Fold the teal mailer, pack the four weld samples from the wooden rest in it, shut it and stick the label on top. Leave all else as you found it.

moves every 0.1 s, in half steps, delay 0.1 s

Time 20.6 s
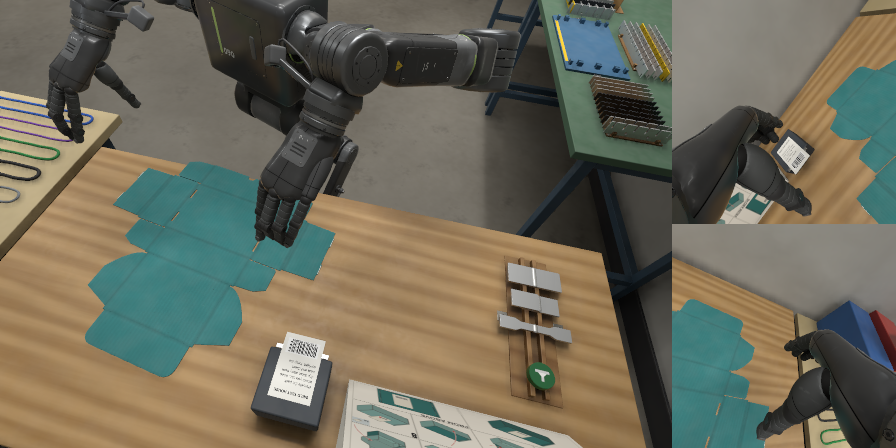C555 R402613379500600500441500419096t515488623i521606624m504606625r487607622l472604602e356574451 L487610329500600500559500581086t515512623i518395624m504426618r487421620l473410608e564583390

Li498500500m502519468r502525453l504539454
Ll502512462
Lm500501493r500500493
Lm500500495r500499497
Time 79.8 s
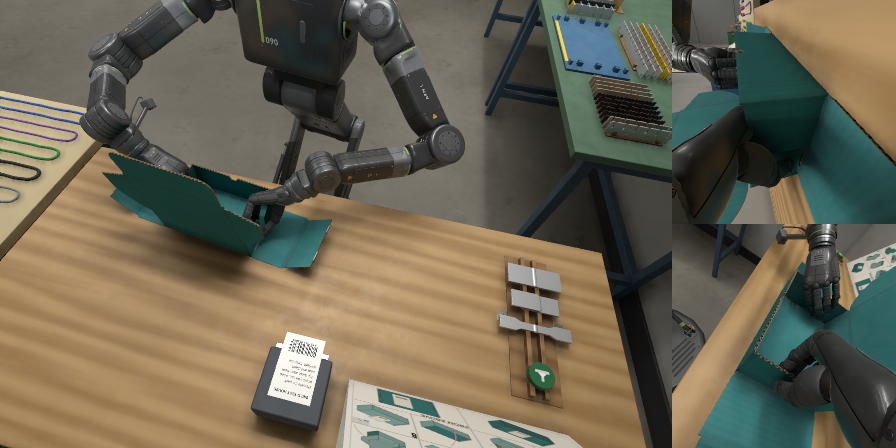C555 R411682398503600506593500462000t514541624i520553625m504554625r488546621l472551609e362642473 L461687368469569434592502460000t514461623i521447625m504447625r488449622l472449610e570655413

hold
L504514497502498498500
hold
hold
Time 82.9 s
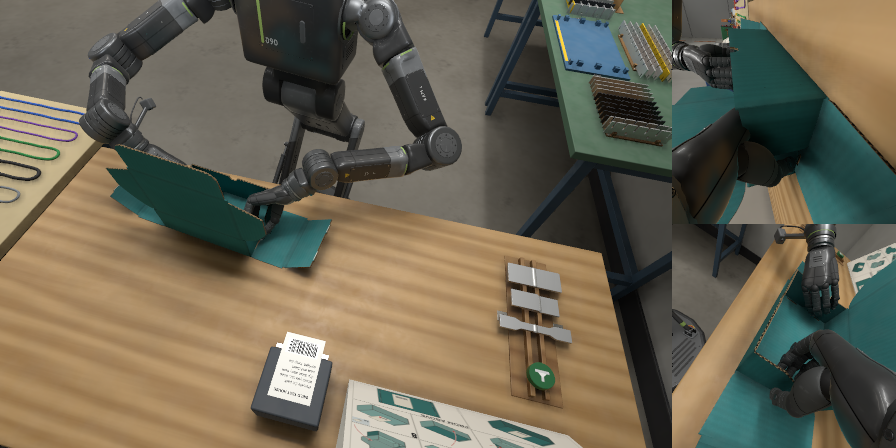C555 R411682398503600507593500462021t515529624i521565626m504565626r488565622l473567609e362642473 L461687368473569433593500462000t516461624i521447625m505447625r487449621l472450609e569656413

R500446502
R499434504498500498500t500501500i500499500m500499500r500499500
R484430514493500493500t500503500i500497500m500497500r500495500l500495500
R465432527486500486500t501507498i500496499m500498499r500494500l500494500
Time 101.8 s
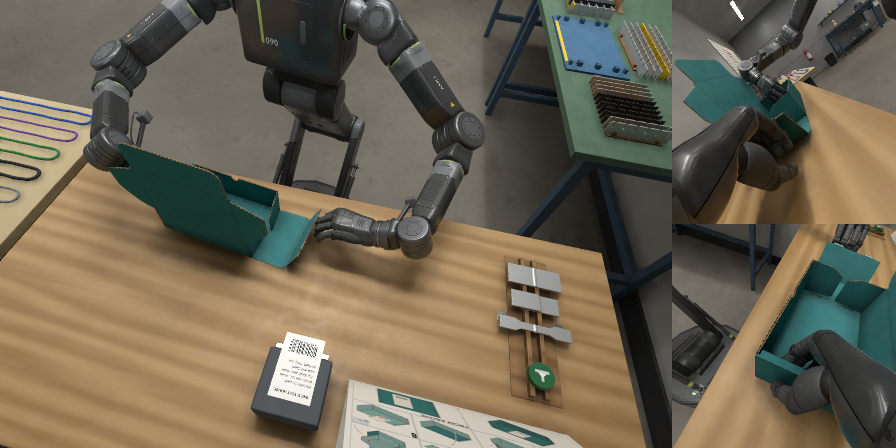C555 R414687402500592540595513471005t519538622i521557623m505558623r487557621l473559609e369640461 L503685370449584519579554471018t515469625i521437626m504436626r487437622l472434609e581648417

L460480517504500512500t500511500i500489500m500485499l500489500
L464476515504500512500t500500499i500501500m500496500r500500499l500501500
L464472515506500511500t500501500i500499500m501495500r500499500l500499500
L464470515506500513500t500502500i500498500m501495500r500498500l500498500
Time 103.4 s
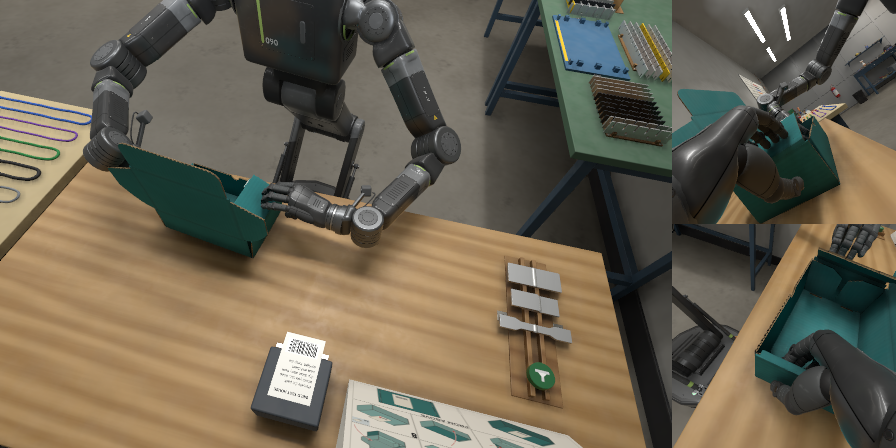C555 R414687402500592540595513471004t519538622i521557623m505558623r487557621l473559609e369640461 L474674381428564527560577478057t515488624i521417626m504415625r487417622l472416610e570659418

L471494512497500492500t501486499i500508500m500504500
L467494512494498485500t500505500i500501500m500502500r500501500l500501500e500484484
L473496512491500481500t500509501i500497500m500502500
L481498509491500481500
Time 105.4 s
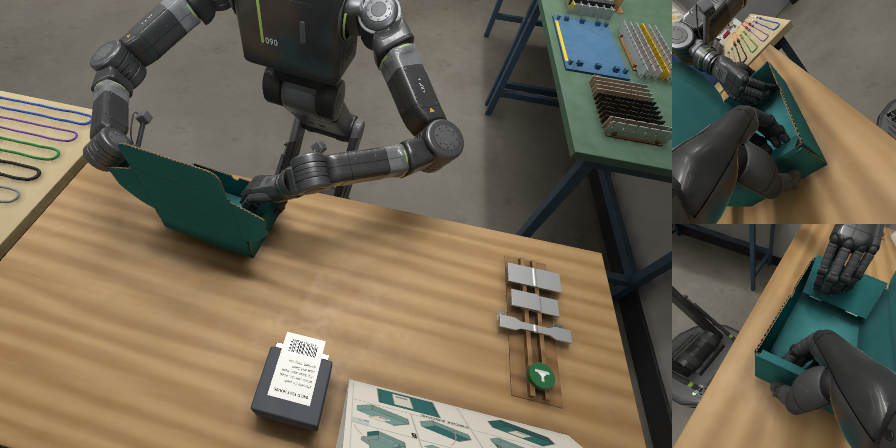C555 R414687402500592540595513471004t519538622i521557623m505558623r487557621l473559609e369640461 L466681383492600503593509466039t515478624i521426625m504424625r487428622l473426610e562641400

L508522499500500500500t500496499i500504499r500501500l500504500
L508520499500500502500t500496500i500504500m500503500r500501500
L504512499t500497500i500504500m500503500r500501500l500503500
Lt500497500i500504500
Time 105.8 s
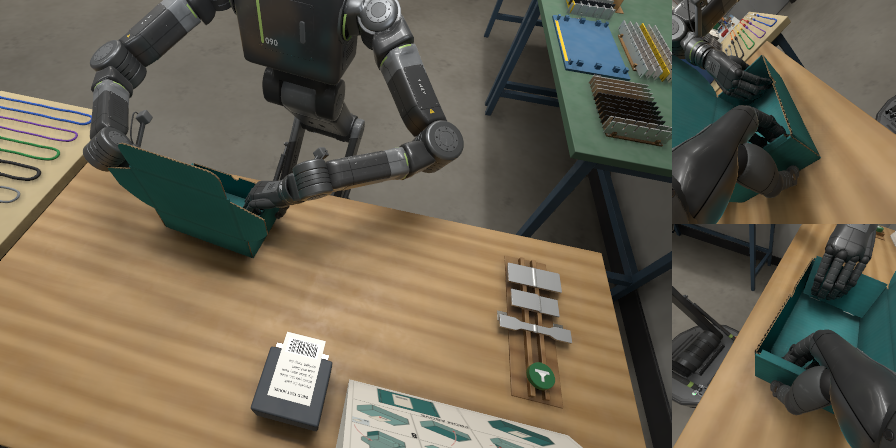C555 R414687402500592540595512471004t519538622i521557623m505558623r487557621l473559609e369640461 L467685383491600503593509465031t515474623i521428625m504427625r487429622l473429610e563643401

Lt500495499i500506499m500504499l500503500
R500498502500500500500 L500498502500500500500t500494499i500507499m500504500r500502500
Lt500493498m500505499
Lt501492498i500507499r500502499l500502500
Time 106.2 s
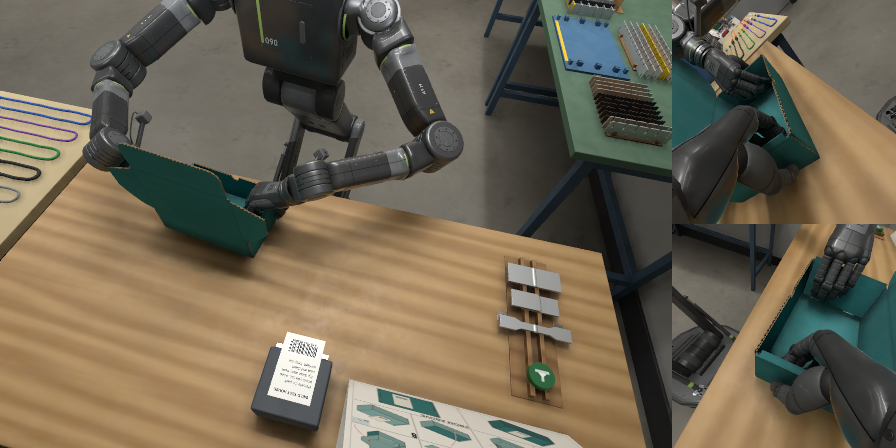C555 R413687402500592540595512471005t519538622i521557624m505558623r487558621l473559609e369640461 L467685383491600503593510466027t515472624i521430625m504429625r487430622l473432610e563643401

Rt502522491i499489497m500495499r501497499 Lt501490498i500508499m500505499r500502499
Lt501489497
Lt501491498r500501500l500501500
Lt500495499i500505499m500503499
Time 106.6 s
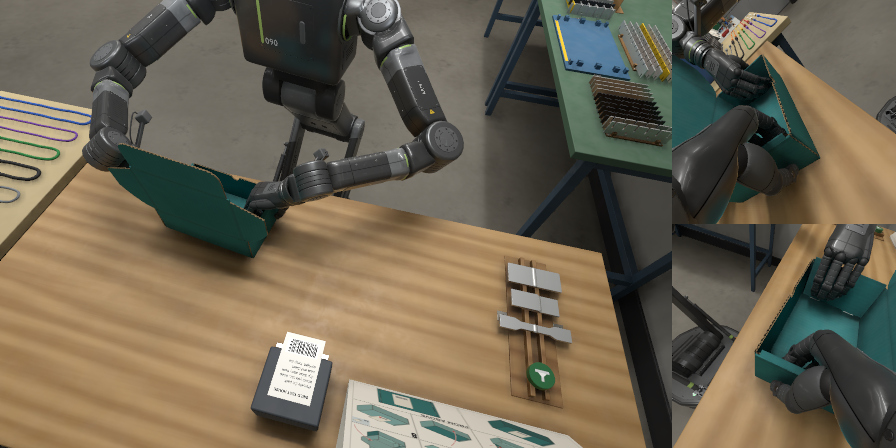C555 R414687402501592540595512471004t519538623i521557624m505558624r488558621l473559609e369640461 L467685383491600503593510466025t515471623i521432626m504431625r487431621l473434610e563643401

Lt500497500i500503499m500502500r500499500
R503506504498500502500 L504498501t500499500
R505508505 L506500503t500499500i500502500
Lt501500500m500502499
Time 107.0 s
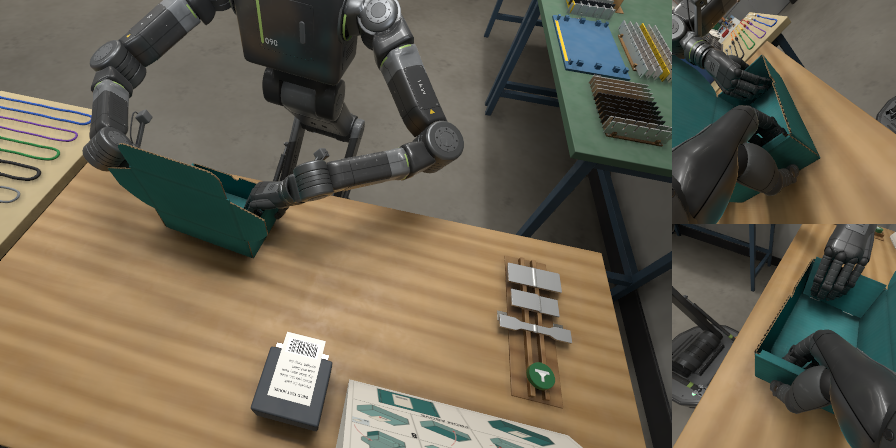C555 R414687402500592539595512471004t519538623i521557624m505558624r488557621l473559609e369640461 L467685383491600503593510466026t515472624i521431626m504430626r487431621l473434610e563643401

R503508506 L502500502t500501500
R501508506 Li500502499r500499500
Lt500501500
hold
L502500500507500495500t500494499i500505499m500503499
L501500496519500489500t501484496i499510498m500506499r500501500
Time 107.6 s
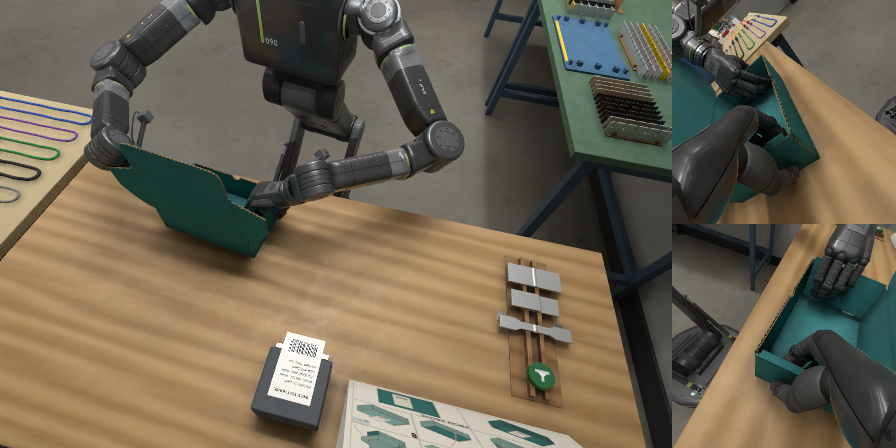C555 R414687402500592539595512471004t519538623i521557624m505558624r488557621l473559609e369640461 L468685383491600504593510466028t515474624i521431625m504430625r487430621l473434610e564643401

L501500494528500486500t502475491i499515496m500509497r500503500
L499498494532500486500t502476491i499515495m500509497l500501499
L499498494533500488500t502478492i500515496m500509497r500503500l500504499
L497498496533500488500t502482494i500512497r500502500
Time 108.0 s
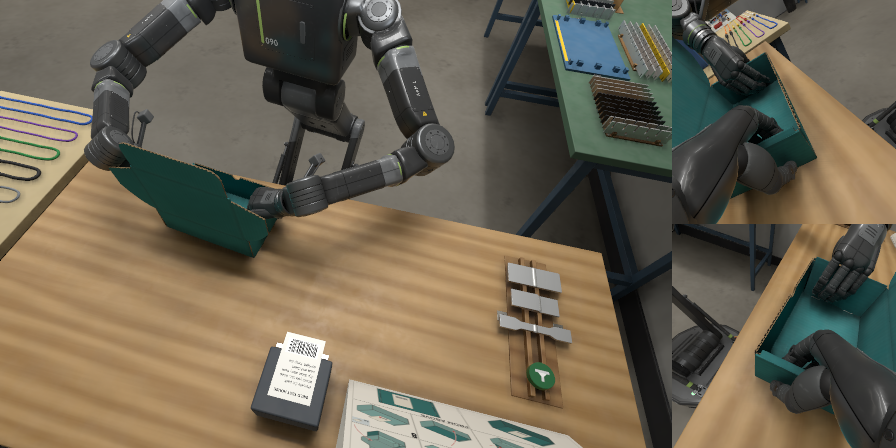C555 R414687402500592539595512471004t519538623i521557624m505558624r488557621l473559609e369640461 L468686383500597524594508467017t515467622i520436624m504434624r487432621l473435609e557643399

L497498496532500486500t502484495i500510498m500506499r500502500l500502500
L497496496532500486500t501487496i500507498m500503499l500502500
L498498498525500489500t501491497i500504499m500501500l500501500
L500500498513500494500t501494498i500500499
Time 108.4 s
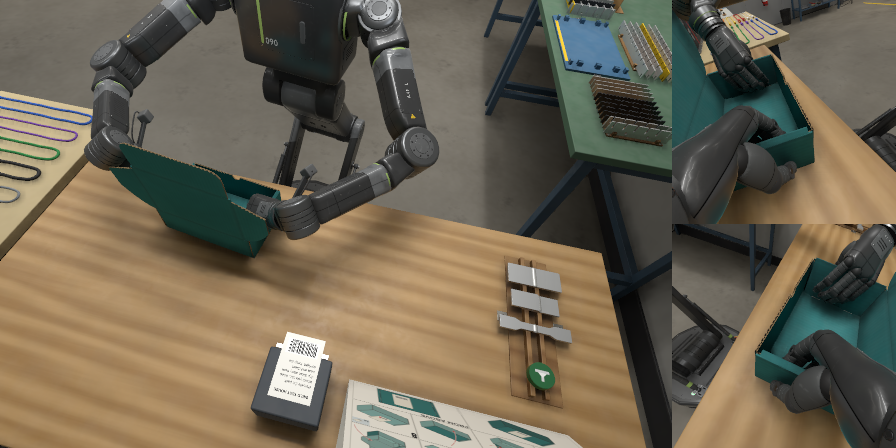C555 R414687402500592539595512471004t519538623i521557624m505558624r488557621l473559609e369640461 L468685383509589544594507468015t514467623i521439624m504437624r487434621l473436609e549644396

Lt502497499i500498500m500499500
Lt502499500i500497501m500498501
Lt502491498i500502500m501501500r500501500
Lt502481493i499509497m501505498r500502500
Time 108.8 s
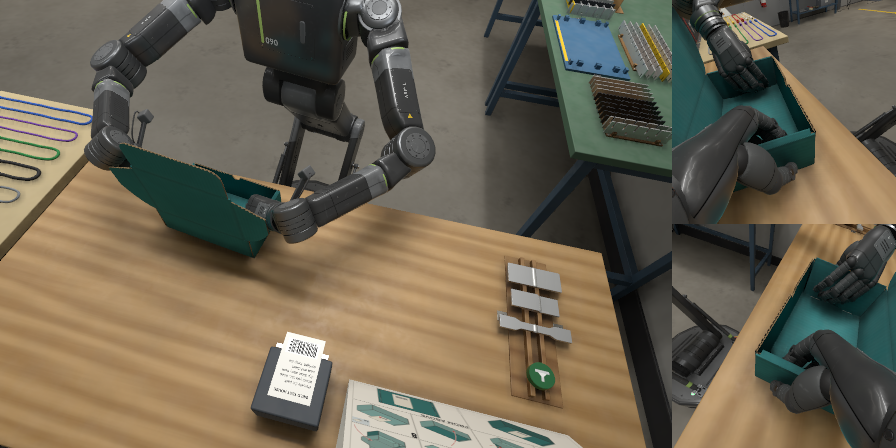C555 R414687402500592539595512471004t519538623i521557624m505558624r488557621l473559609e369640461 L468685382510588546594507467019t515469623i521436625m504435625r487434621l473436609e546643396

Lt503477491i499512496m500506498r500503499
Lt503475490i500512496m500507498l500502500
Ri499489495m500495497r500498500 L500506502t503476491r500503499l500501500
L500510502505498495500i500510497r500501500l500501500
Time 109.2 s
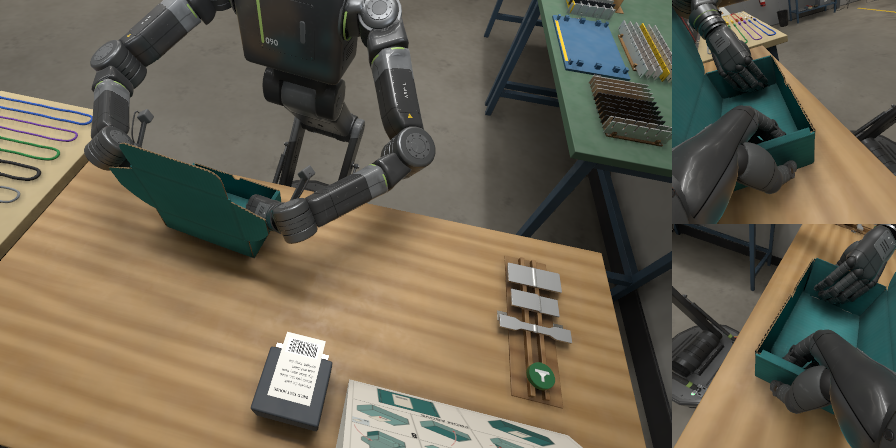C555 R414687402500592539595512471004t519538623i521557624m505558624r488557621l473559609e369640461 L468685382510589545594506467012t515466623i521440624m504438624r487437620l473437609e546643395

L498514502505498493500r500501500l500501500
L498520502503500494500
L498522502r500501500l500501500
L498524502505500493500i499509497l500501500
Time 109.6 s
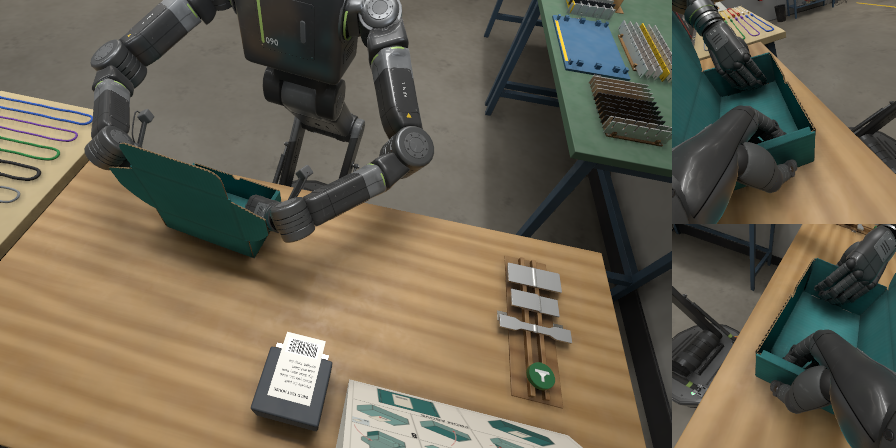C555 R414687403500592539595513471004t519538623i520557624m504558623r488557622l473559609e369640461 L468685382513589544594503465010t516465623i521441624m504440624r487438620l473438609e545643395

L498526502r500501500
L497530504507500493500m500503499l500501500
L497532504507500493500r500501500l500501500
L497536504507500491500
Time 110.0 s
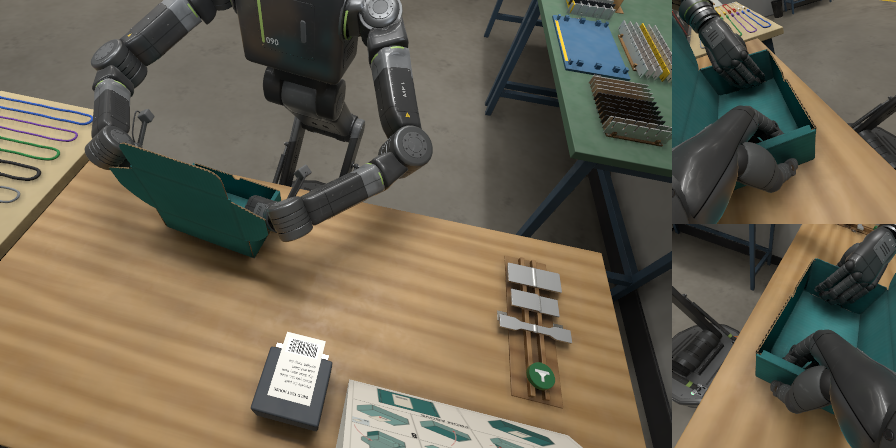C555 R414687403500592539595513471004t519538623i520557624m504558623r488557622l473559609e369640461 L468686382515590542593501464007t518465623i520444623m504442623r487439620l472439609e544642395

L497536506r500501500l500501500
hold
Lr500501500
hold
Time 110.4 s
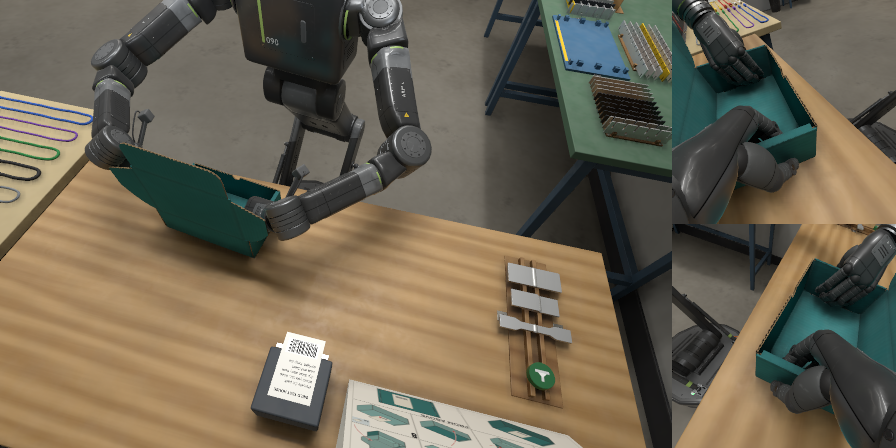C555 R414687403500592539595513471004t519538623i520557624m504558623r488557622l473559609e369640461 L468687381517590540593499463005t519465623i520445623m504443623r487440620l472440609e543642394

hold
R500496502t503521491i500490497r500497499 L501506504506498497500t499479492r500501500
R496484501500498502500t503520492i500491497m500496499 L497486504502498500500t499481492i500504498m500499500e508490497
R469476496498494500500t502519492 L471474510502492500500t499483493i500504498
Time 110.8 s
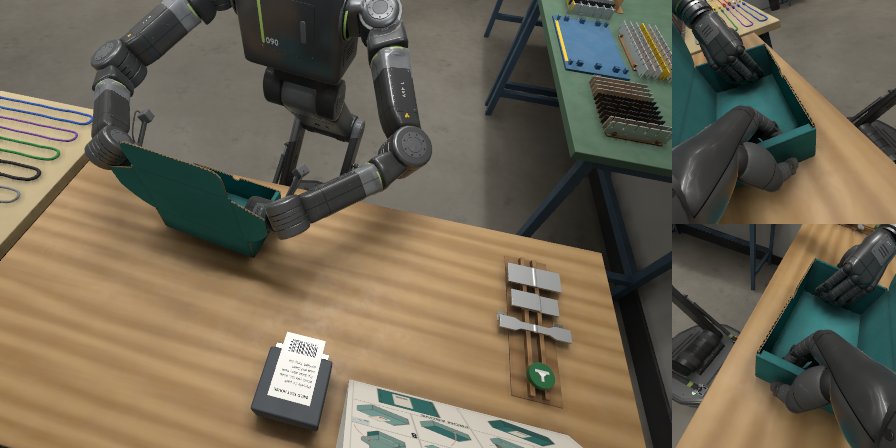C555 R414686403499592539595513471004t519538623i521557624m504558623r487557622l473559609e369640461 L468687381518591538593498463005t519463623i520444623m504443623r487441620l472441609e544642394

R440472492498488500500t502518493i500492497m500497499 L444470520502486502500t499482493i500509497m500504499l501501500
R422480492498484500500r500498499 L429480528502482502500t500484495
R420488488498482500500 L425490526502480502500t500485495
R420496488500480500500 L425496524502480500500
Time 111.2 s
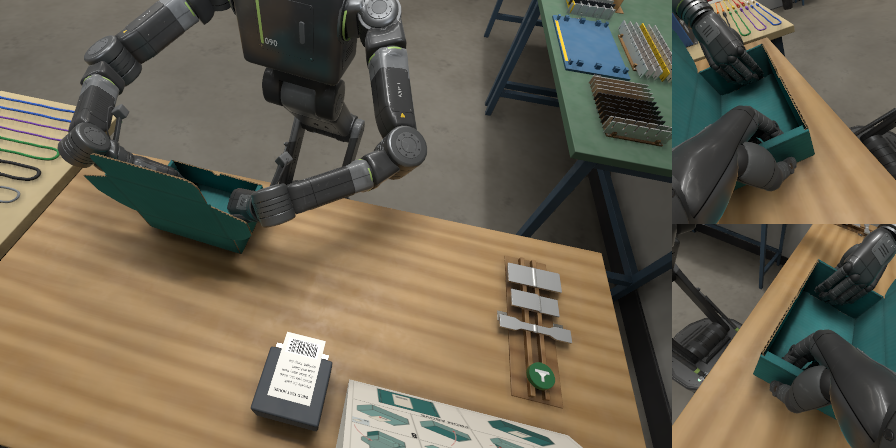C555 R401683401496592539597513479005t519538623i521557624m504557624r487557621l473559609e368636460 L457682385514590541596498472005t517462623i521443624m504442624r487441620l473441609e541641394

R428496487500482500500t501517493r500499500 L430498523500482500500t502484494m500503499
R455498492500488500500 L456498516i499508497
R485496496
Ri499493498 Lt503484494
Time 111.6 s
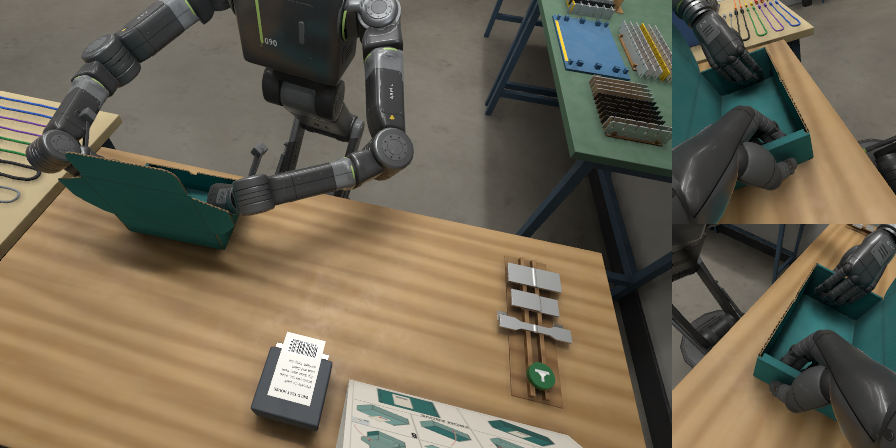C555 R388683399493592538599512489005t519537623i521557624m504557624r487557622l473559609e370633456 L446682388510590542598498481005t517463623i520444624m504443624r487441620l473442609e534642394

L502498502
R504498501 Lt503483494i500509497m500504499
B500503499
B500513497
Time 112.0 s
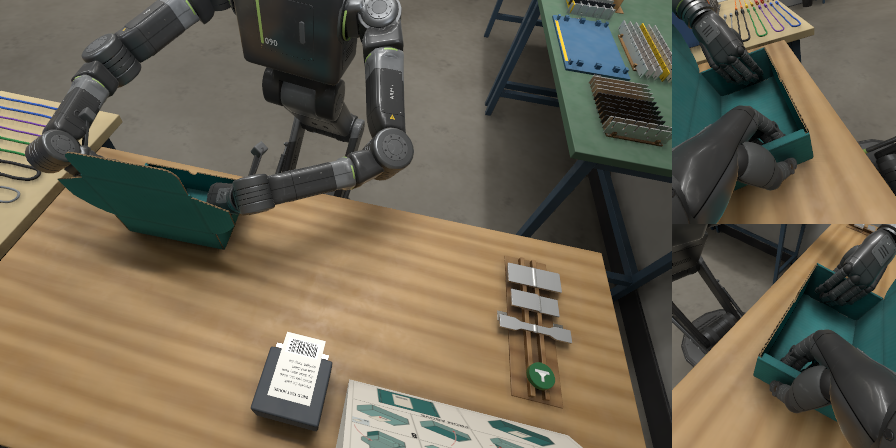C555 R388682399492592538599513489005t519538623i521557625m504557624r487557622l473559609e370633456 L446682388510590542598498481005t517463623i520444624m504443624r487441620l473442609e534643394

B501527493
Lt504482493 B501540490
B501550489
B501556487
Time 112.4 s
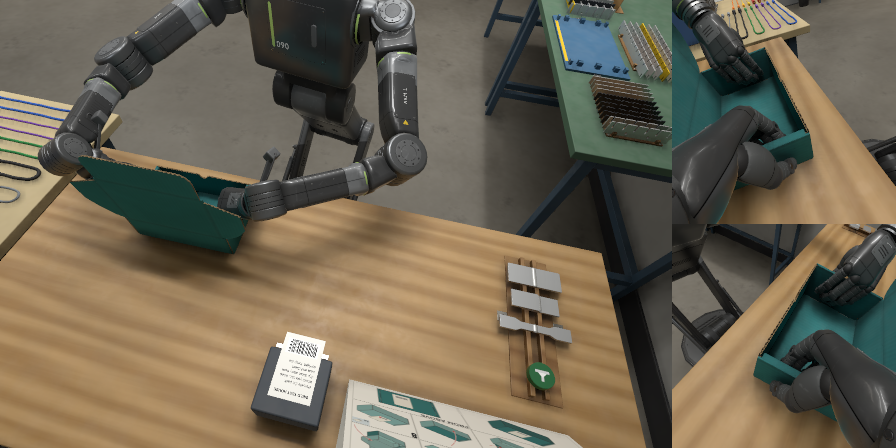C555 R398683396494592538598512487005t519538623i521557625m504557624r487557622l473559609e379633454 L455682384511590542598498479005t517463623i520444624m504443624r487441620l473442609e542643389

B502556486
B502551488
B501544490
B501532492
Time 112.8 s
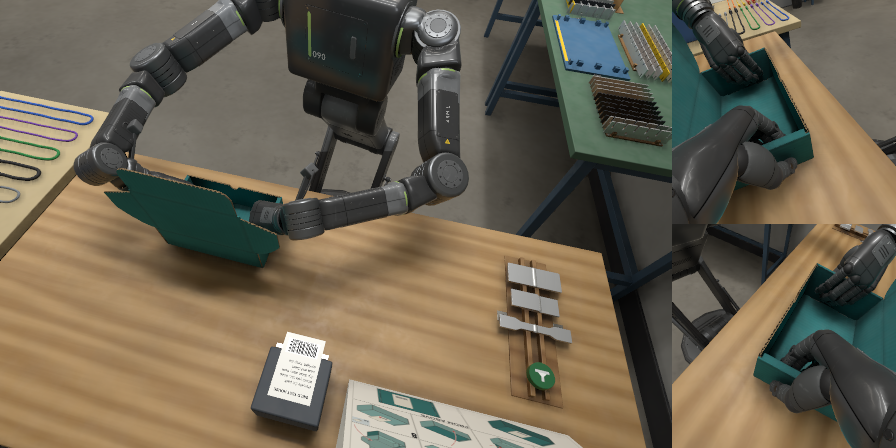C555 R417682389494592539598513483005t519538623i521557625m504557624r487557622l473559609e399633448 L474682375512590542597499475005t517463623i520444624m504443624r487441620l473442609e560643377

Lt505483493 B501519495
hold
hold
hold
